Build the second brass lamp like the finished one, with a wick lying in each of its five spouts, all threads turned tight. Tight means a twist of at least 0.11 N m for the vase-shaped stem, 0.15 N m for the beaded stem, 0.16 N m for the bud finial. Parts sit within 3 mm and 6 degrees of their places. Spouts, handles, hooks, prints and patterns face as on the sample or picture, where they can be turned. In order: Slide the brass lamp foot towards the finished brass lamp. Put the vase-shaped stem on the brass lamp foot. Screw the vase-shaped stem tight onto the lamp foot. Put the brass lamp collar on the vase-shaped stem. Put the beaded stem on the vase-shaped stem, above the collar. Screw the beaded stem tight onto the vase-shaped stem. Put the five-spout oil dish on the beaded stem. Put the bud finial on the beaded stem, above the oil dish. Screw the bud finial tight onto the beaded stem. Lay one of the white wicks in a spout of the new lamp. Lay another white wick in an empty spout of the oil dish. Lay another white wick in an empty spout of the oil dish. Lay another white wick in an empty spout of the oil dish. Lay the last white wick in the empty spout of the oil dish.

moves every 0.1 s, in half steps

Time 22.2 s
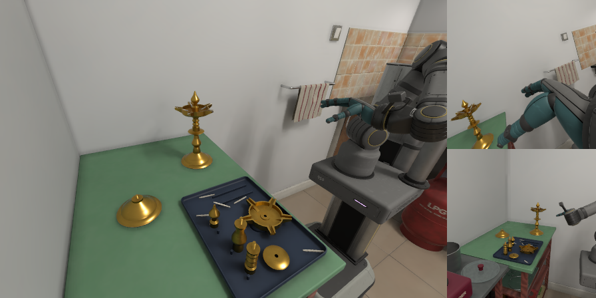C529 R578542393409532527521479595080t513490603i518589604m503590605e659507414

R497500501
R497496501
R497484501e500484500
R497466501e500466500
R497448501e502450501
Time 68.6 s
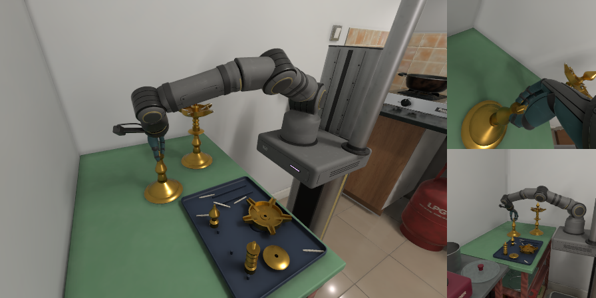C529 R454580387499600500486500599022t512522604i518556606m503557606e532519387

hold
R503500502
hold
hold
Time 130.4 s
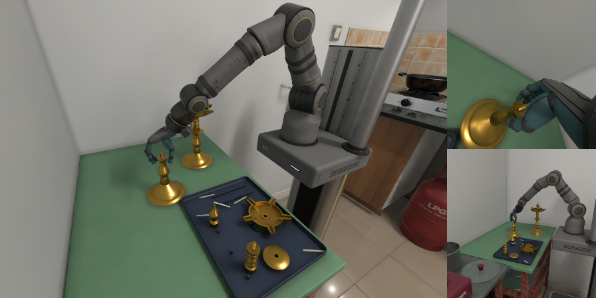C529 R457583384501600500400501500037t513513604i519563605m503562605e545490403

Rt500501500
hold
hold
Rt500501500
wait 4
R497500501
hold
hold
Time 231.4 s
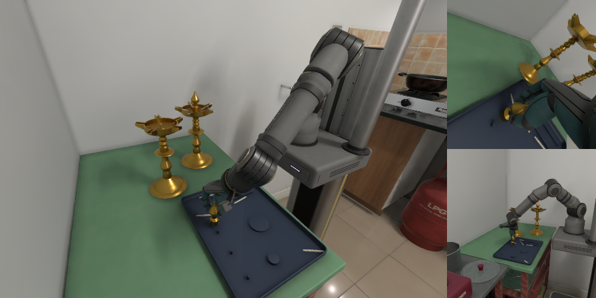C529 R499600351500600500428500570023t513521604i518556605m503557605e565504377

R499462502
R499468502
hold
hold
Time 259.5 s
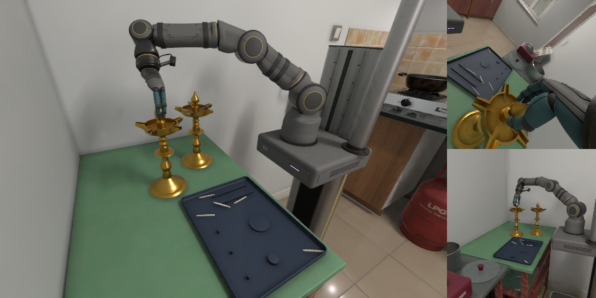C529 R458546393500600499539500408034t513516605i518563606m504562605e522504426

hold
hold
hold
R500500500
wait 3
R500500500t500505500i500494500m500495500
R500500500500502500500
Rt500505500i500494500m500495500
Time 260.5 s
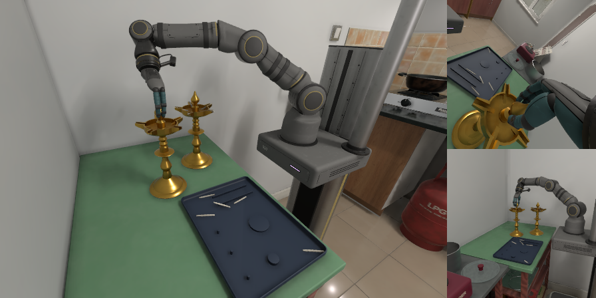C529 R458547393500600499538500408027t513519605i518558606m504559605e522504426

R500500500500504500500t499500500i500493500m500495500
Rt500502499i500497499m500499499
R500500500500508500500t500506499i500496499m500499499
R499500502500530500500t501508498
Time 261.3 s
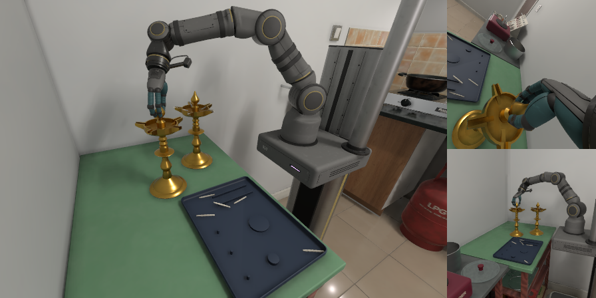C529 R458547392500600500484500401025t513520604i518557606m504558606e534491427

R498498499500626500500
R497496501500628500500i499496499
R497496501500628500500m500498499
R496496500500624500500t501506499i499495499
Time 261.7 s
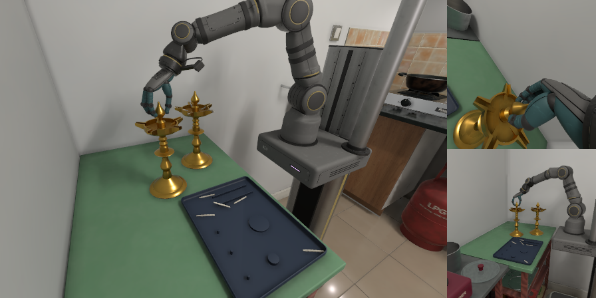C529 R458547392501600500421501439025t513520604i518557606m504558606e550481424

R494496501500618500500
R496496502500614500500
R496496502499614502500t500505499
R498498503501618503500e506514431
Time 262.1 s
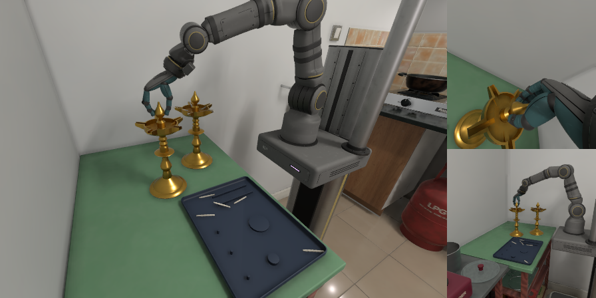C529 R458547392501600499400501501025t514520604i518557606m504558605e556480418

R499498502502624501500
R499498502502628501500
R499498502502630501500
R501498503502630501500
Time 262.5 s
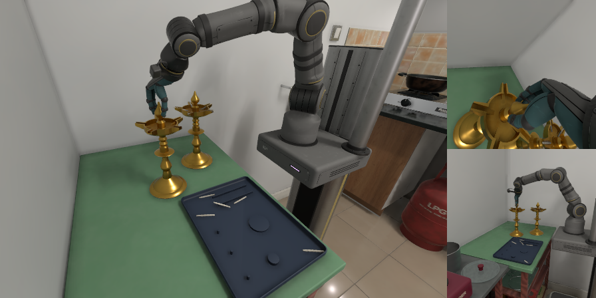C529 R457547392500600499427501569025t513519604i518557606m504558605e553486404

R501500503500628500500
R502500504500622500500
R501500503500612500500
R503500502501586498500
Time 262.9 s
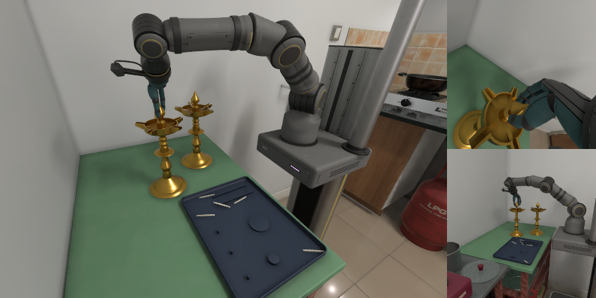C529 R457547393499600500490500599025t513519604i518557606m504558605e539501394

R502500501499550497500
hold
R502498501
hold
hold
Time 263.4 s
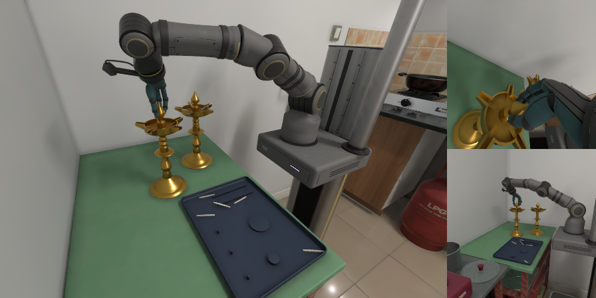C529 R457547393500600499504501600025t513519604i518557606m504557605e531509395

Rt500503500i500498500m500499500
R502498501500492500500t499500500i500500501m500501500
R503498499500468500500t500499500i500501500
R503500499499436502500t500498500i500502500m500502500
R504498498499406502500t500498500i500502499m500503500
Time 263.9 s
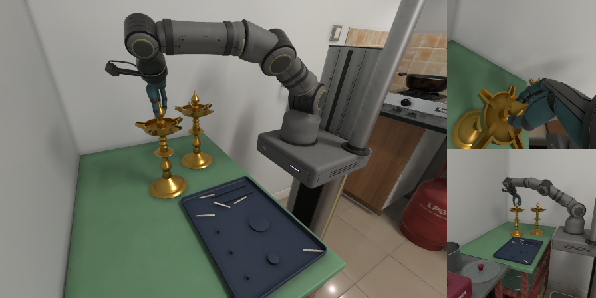C529 R457547393500600499490501599028t513518605i518559606m504558605e536504394

R503498499499386502500t500497500i500503499m500503500
R501498498500374500500t500499500m500503500
R500498500500370500500
R500498500499370502500i500503500
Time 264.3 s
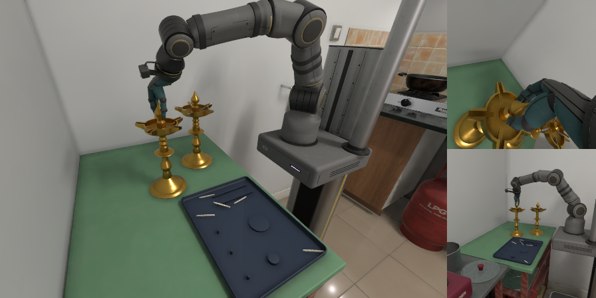C529 R458547392501600499428501570033t513516605i518561605m504562605e551488401

R498498499499372502500i500502500
R498498499499376502500i500501500
R497496501499380502500
R496496502499384502500
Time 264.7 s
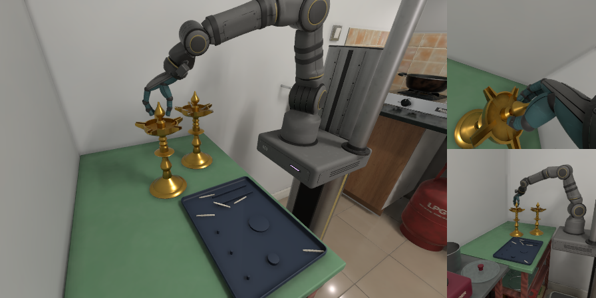C529 R458547392501600500400501503034t513516605i518563605m504562605e556480416

R496496502499388502500
R497498501499386502500
R497498501497380501500
R499500502497374501500
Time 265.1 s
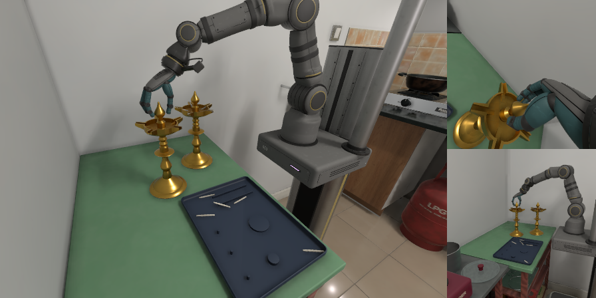C529 R458547392501600501420501440034t513516605i518563605m504562605e552481423

R499500502496370500500
R501502503496370500500
R501502503496370500500
R501502503498378499500
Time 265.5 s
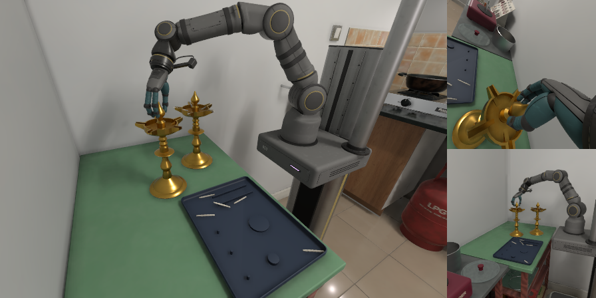C529 R458547392500600500483500401034t513516605i518563605m504562605e537489427

R499502502498388499500
R499500502500416500500
R499502502500450500500
hold
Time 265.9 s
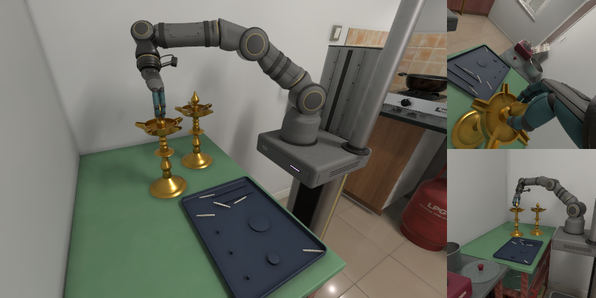C529 R458547393500600499537500407034t513516605i518563605m504562605e523503426

hold
hold
R500498500t500503500i500497500m500497500
R500498500500502500500t500505500i500495500m500495500
Ri500495500m500495500
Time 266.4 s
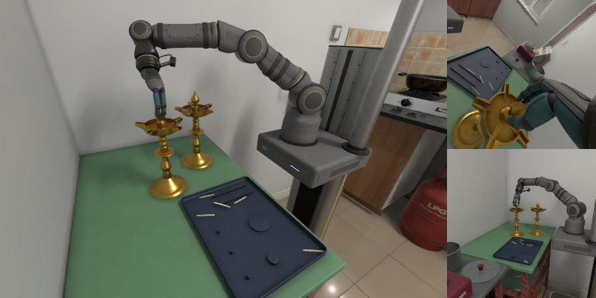C529 R458547393500600500539500408029t513518605i518561605m504560605e522504426

R500500500500502500500t499505500i500494500m500495500
R500500500500502500500t499499500i500494500m500497500
R500500500500508500500t500502500i500499500m500499500
R500500500500532500500t500507499i500497499m500499499
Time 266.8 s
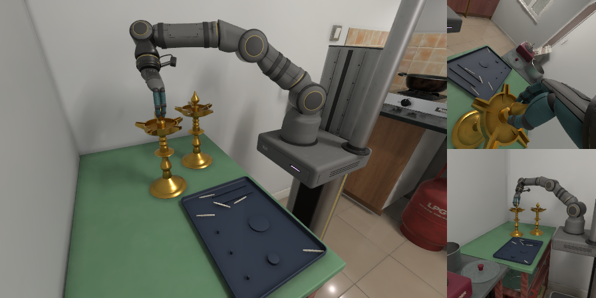C529 R458547392500600500537500407026t513518605i518557606m504557606e523503426

R501500503498562499500t501508498
R499498502498596499500t501508498i499496499m500497499
R500498500500616500500
R498498499501628498500
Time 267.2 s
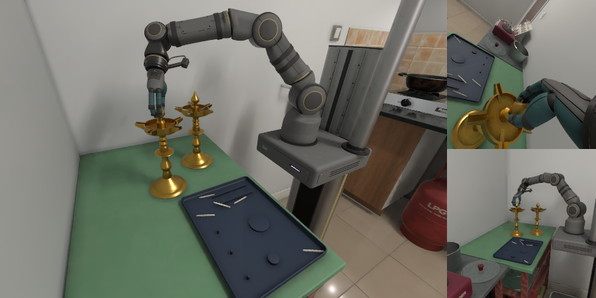C529 R458547392500600499491499400024t513520604i518557606m504557605e534491427

R498496499500632500500
R497496501500632500500
R497496501500632500500
R497496501500626500500
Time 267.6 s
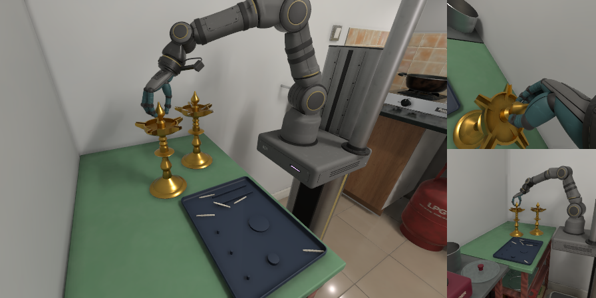C529 R458547392501600500424501435024t513521604i517557606m503558605e550481424

R496496500500620500500
R497496501500618500500
R496496502502618501500
R498496503502622501500e499520423
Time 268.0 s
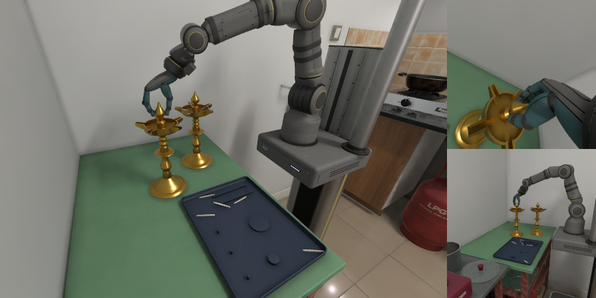C529 R458547392502600498400501499024t513521604i517557606m503558606e556480417

R498498503504628500500
R499498502504626500500
R499498502504616500500
R501498503502588501500
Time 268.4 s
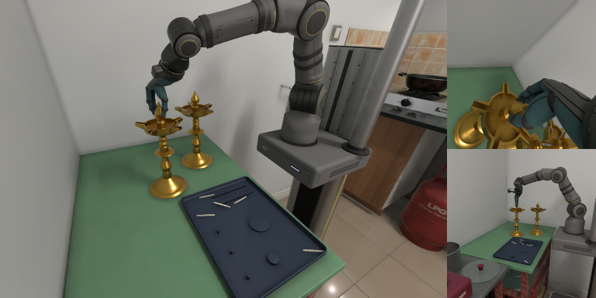C529 R457547392501600499419501559024t514520604i517557606m503557605e552487403

R501498503500552500500
R501498503t499506499i500495499
R502498501500506500500
hold
